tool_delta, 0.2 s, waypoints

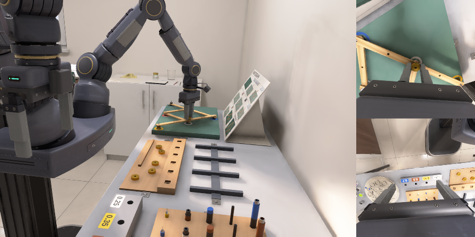R -218 174 413, 0 100 0, 14 0 99, 110. L 64 370 1167, 0 100 1, -61 0 -79, 24. Base. Camera 430, 1 31 95, 100 -4 0

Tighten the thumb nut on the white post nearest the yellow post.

R500500500 L500500500499501552476 B500500500
